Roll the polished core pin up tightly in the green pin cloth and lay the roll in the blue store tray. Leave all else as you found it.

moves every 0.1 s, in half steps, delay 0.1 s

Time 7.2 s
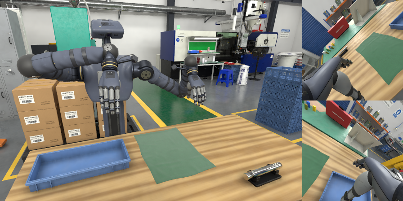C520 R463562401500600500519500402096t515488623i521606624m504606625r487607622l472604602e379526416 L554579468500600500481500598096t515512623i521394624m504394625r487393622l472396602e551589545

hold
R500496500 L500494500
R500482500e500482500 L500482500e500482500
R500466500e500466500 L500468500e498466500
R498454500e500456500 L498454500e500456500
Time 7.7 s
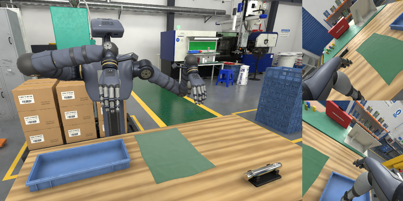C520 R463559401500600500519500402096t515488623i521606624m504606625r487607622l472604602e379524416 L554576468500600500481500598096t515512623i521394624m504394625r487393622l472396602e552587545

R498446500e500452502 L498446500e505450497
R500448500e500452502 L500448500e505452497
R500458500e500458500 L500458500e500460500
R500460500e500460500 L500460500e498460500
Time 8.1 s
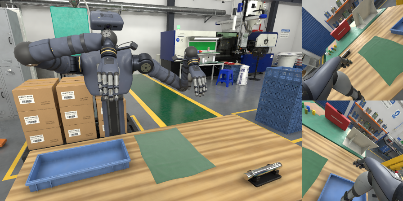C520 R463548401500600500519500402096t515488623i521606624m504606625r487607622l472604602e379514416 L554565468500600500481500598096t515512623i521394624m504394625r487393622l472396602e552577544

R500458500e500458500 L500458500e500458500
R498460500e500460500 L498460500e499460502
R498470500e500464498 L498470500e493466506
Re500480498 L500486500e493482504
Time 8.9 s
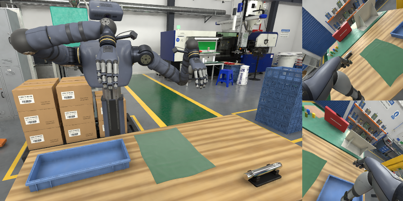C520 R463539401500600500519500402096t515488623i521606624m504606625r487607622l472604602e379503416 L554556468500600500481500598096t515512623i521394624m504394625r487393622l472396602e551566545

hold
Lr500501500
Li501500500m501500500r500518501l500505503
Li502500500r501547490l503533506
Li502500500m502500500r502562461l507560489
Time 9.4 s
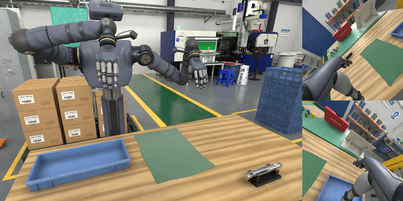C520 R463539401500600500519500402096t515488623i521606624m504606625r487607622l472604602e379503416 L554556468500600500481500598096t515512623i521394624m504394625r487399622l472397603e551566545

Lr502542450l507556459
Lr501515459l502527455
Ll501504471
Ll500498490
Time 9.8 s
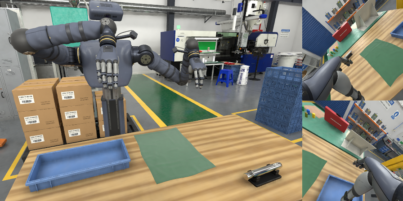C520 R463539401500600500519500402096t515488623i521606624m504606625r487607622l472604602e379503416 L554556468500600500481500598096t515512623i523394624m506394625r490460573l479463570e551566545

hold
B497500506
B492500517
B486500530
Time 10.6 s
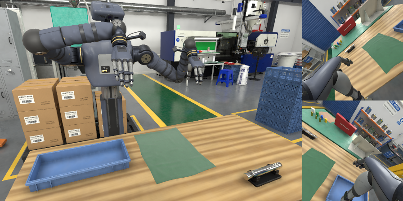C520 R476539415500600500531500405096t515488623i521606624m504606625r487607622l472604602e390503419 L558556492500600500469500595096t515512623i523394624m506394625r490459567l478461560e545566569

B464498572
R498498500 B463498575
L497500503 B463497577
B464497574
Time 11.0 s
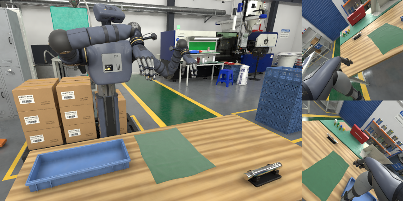C520 R494539442500600500550500414096t515488623i521606624m504606625r487607622l472604602e410503428 L558556536500600500449500586096t515512623i523394624m506394625r490459567l478461560e529566607

B466498567
L499498496 B470498560
B474498553
B479499543
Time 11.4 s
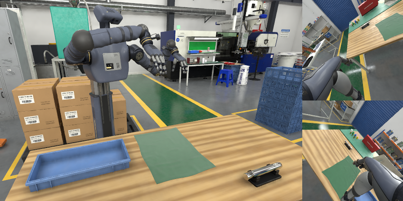C520 R505539473500600500567500426096t515488623i521606624m504606625r487607622l472604602e426503440 L547556578500600500432500574096t515512623i523394624m506394625r490459567l478461560e504566641

L501500496 B485499530
R499502494 B491499518
B498500509
L502500493 B508500511
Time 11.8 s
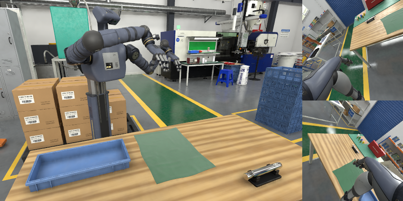C520 R508539488500600500574500433096t515488623i521606624m504606625r487607622l472604602e433503447 L540556596500600499425500567096t515512623i523394624m506394625r490459567l478461560e491566655

L502500493 B521500524
L505502497 B534501541
R510504499 L508504500 B545502556
L507504502 B553503565
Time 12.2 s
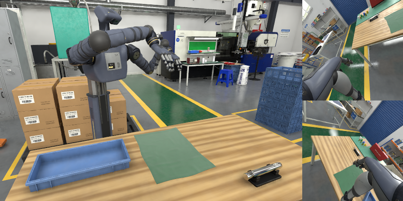C520 R518538488501600500579500438096t515488623i521606624m504606625r487607622l472604602e446503444 L543555599500600500421500562096t515512623i523394624m506394625r490459567l478461560e491566655

B558503569
R502500501 B561504571
B560504571
B555503566
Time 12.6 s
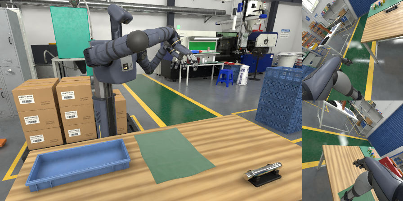C520 R552539498500600500589500455096t515488623i521606624m504606625r487607622l472604602e489503440 L553556611500600500410500544096t515512623i523394624m506394625r490459567l478461560e490566655

R499498502 B548503557
B539502546
R492496500 B528501532
B514501515
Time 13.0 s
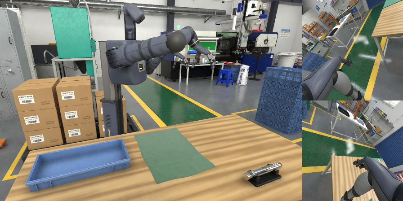C520 R578539513499600500596501472096t515488623i521606624m504606625r487607622l472604602e526503444 L560556624500600500404500528096t515512623i523394624m506394625r490459567l478461560e489566656

R493496496 L495496495 B505501501
B502501487
B504500475
R503502495 L503500497 B508500464
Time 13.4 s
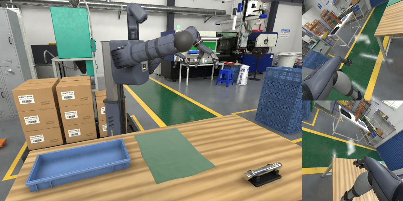C520 R582538513500600500596500473096t515488623i521606624m504606625r487607622l472604602e532503444 L562556624500600500404500527096t515512623i523394624m506394625r490459567l478461560e492566656

L507502496 B511500455
B513500446
L501498498 B514500437
B516499430
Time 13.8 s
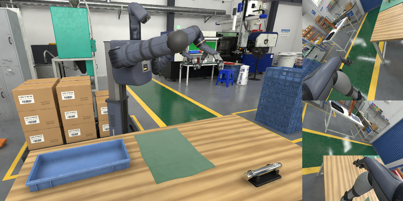C520 R582539495500600500592500461096t515488623i521606624m504606625r487607622l472604602e523503433 L577556608500600500408500539096t515512623i523394624m506394625r490459567l478461560e511566649

L499498496 B517499425
R499500496 L501500496 B518499422
B519499421
B519499420
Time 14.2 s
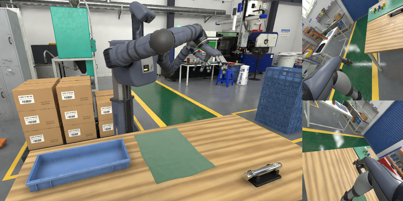C520 R577539466500600500581500442096t515488623i521606624m504606625r487607622l472604602e506503418 L597556577500600500418500558096t515512623i523394624m506394625r490459567l478461560e541565631

B518499422
B517499425
B516499431
B515499438
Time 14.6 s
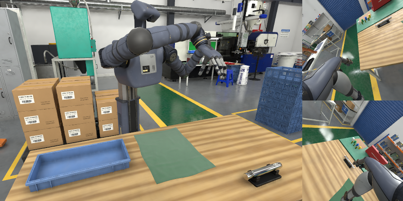C520 R565539437500600500566500425096t515488623i521606624m504606625r487607622l472604602e485503407 L610556541500600500434500575096t515512623i523394624m506394625r490459567l478461560e568565606

R500500502 B513500447
L499500502 B510500457
L499500504 B508500467
R499498504 B505500478
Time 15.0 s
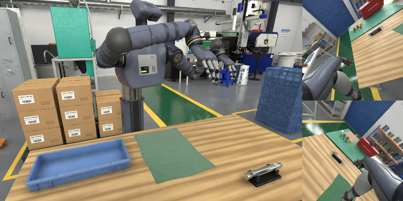C520 R553539419500600500553500415096t515488623i521606624m504606625r487607622l472604602e469503402 L614556514500600500447500585096t515512623i523394624m506394625r490459567l478461560e584565585

B503500490
R503500503 L501500504
hold
hold
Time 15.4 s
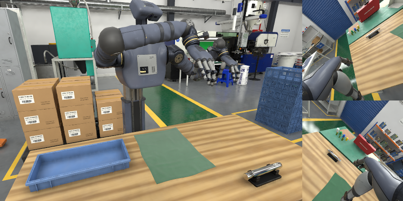C520 R549539415500600500549500413096t515488623i521606624m504606625r487607622l472604602e465503402 L614556507500600500451500587096t515512623i523394624m506394625r490460567l478461560e587566579

hold
hold
hold
R500502502502500500500
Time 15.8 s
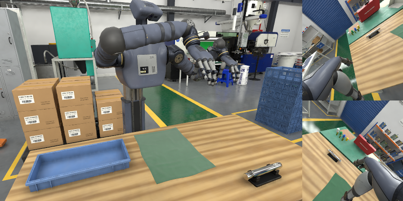C520 R550539415500600500549500413096t515488623i521606624m504606625r487607622l472604602e465503402 L614556508500600500451500587096t515512623i523394624m506394625r490459567l478461560e587566580

R502504508505500497500
R503510514513502495500e493506496
R504516522523502492500e488504495
R506520531532504488500e485514491
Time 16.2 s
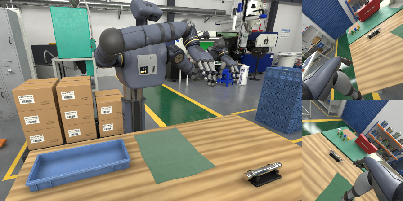C520 R550540417502600505549503413096t515488623i521606624m504606625r487607622l472604602e465504401 L615556508500600500450500587096t515512623i523394624m506394625r490459567l478461560e587566580

R507522542539506484500e483520490
R506522548549510483500e476522488
R506516556560514483500e474522488
R506508564567518481500e470526487
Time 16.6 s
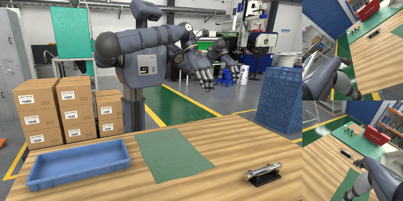C520 R552544427513593533546524415096t515488623i521606624m504606625r487607622l472604602e461507399 L614556508500600500450500587096t515512623i523394624m506394625r490459567l478461560e587566580

R505498569576524481500e468530488
R505484569586528482500e462532487
R506466563595534486500e462536489
R505450550603540490500e458538490
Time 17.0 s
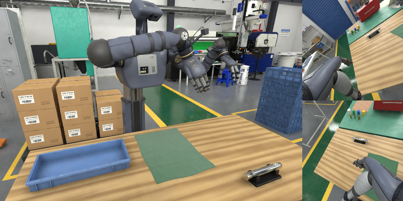C520 R554543443533559573538563432096t515488623i521606624m504606625r487607622l472604602e454513396 L614556508500600500450500587096t515512623i523394624m506394625r490460567l478461560e587566580

R505438534610544495500e454542491
R503428512616546501500e450542492
R502426485623548506500e447542495
R503430456629552510500e448542499
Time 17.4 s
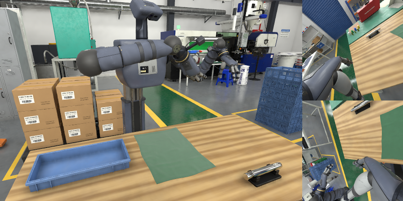C520 R557528451561492579527596489096t515488623i521606624m504606625r487607622l472604602e444521394 L615556508500600500450500587096t515512623i523394624m506394625r490459567l478461560e586565580

R500442426632552516500e445544502
R496460402634552517500e443540504
R487486384635552519500
R477512372637552521500
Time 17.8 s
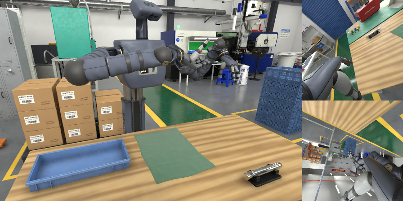C520 R558514434586451516528570566096t515488623i521606624m504606625r487607622l472604602e433529394 L615556508500600500450500587096t515512623i523394624m506394625r490459567l478461560e587566580

R468540366635552519500
R457570373633552518500
R445594384628554517500
R433612401620554519500
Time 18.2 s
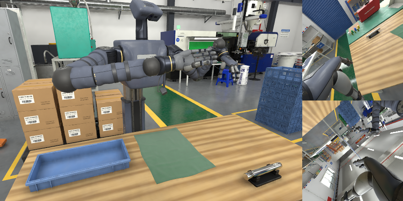C520 R551523403583488445555493583096t515488623i521606624m504606625r487607622l472604602e420536397 L614556508500600500450500587096t515512623i523394624m506394625r490459567l478461560e587566580

R424622422614554518500
R415626443605556516500
R411624465597556516500e457510519
R407618485587556519500
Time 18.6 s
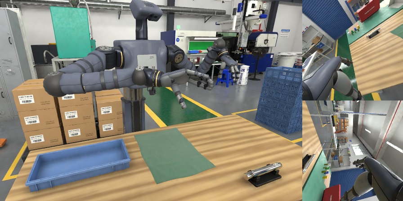C520 R534551385553554435583451526096t515488623i521606624m504606625r487607622l472604602e409541401 L614556508500600500450500587096t515512623i523394624m506394625r490459567l478461560e587566580

R409608501577554519500
R412596512569550519500
R418580519558544518500
R425566523548540519500
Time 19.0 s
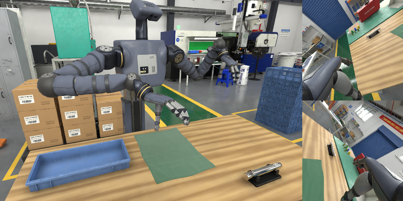C520 R513577385521591465587466464096t515488623i521606624m504606625r487607622l472604602e401543405 L614556508500600500450500587096t515512623i523394624m506394625r490459567l478461560e587566580

R437554527541534516500
R446542524533526514500
R459530519524520512500
R472520513515514509500
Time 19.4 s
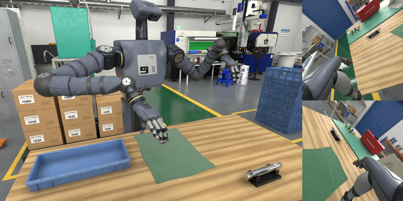C520 R498589391504600493576492436096t515488623i521606624m504606625r487607622l472604602e396543407 L614556508500600500450500587096t515512623i523394624m506394625r490459567l478461560e587566580

R485510508507508504500
hold
hold
hold
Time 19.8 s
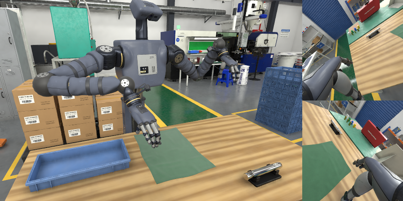C520 R494592393500600500571500430096t515488623i521606624m504606625r487607622l472604602e395543408 L614556508500600500450500587096t515512623i523394624m506394625r490459567l478461560e587566580

R500500500 Le502506493
Le504514483
Le504520474
L500500498t500497501i500506501m500503500e503520472
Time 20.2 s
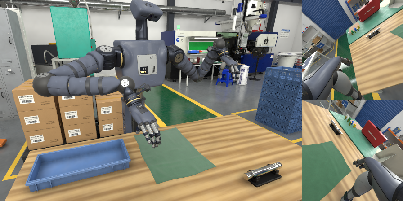C520 R494592393500600500572500430096t515488623i521606624m504606625r487607622l472604602e395543408 L614556508500600500450500587096t515512623i523394624m506394625r490459567l478461560e587567578

L497506482t500489501i500515501m500512500e507510480
L494514462500502500500t500488501i500514501m500512500
L492522438t500488500i501511500m500512500
L489528418500502500500t500489500i501511500m500512500
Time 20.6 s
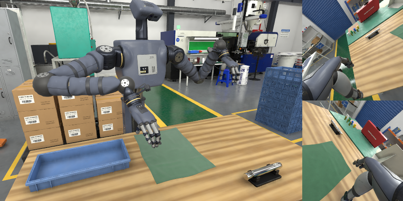C520 R494592393500600499572500430096t515488623i521606624m504606625r487607622l472604602e395543408 L614558502500600500451500587078t515501624i523409626m506405625r490460567l478461560e589569574

L489532408500504500500t500487500i500511500m500512500
L490532404t500487500i500509500m500512500
L487532402498504500500t500496500m500505500
L487534402t500497500m500505500
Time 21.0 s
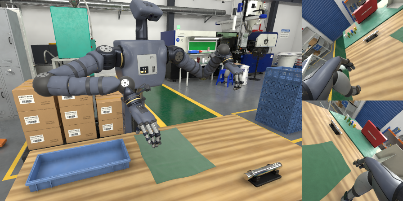C520 R494592393500600499572500430096t515488623i521606624m504606625r487607622l472604602e395543408 L612565482500600501453499588049t515486624i524422626m506421625r490460567l478461560e597561571

L489534408498502499500t500502500m500501500e542460454
L490530412498502499500t500492499i499505499m500504499r501500499l501500499e530498432
L489530410496504501500t500497500i500501500m500501500e517534413
L490532404496504501500t500491499i500504499m500505499r500500499
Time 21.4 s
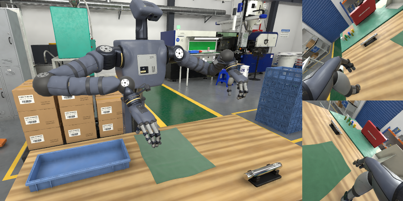C520 R494592393500600499572500430096t515488623i521606624m504606625r487607622l472604602e395543408 L609572462500600501455499589043t515483624i523426625m506424625r490459566l479461560e606553560

L487534400498504499500t500501500i500498500m500499500
L484534399498504499500
R498500500 L484534399498504500500r500500501
L486534398500504500500
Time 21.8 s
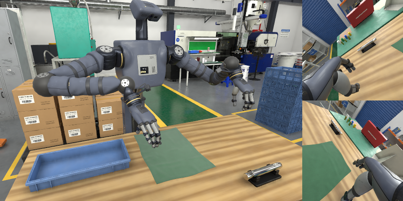C520 R494592393500600499572500430096t515488623i521606624m504606625r487607622l472604602e395543408 L607579441500600500458499591042t515482624i523424625m506424625r490460566l479461559e606564538

L487534400500504498500
L487534400498504499500
L487534400
L487534400498504500500
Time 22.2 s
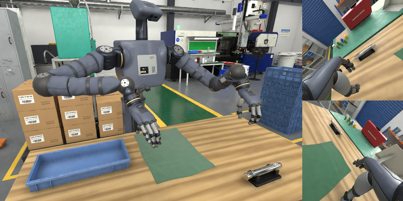C520 R494592393500600499572500430096t515488623i521606624m504606625r487607622l472604602e395543408 L604587419500600501461499592044t515482624i523424625m506423625r490460566l479461559e602569518

L487534402
L487534402498504499500
L487534402
L487534402498504500500
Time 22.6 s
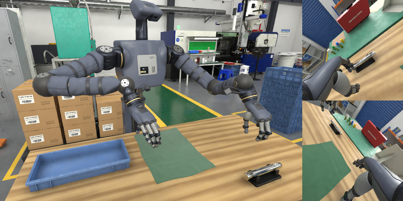C520 R494592393500600499572500430096t515488623i521606624m504606625r487607622l472604602e395543408 L602594398500600501463499593044t515483624i523424625m506423625r490460566l479461559e595569500

L488532406
L489528416500502498500
L491522432498502499500
L492516453498502499500
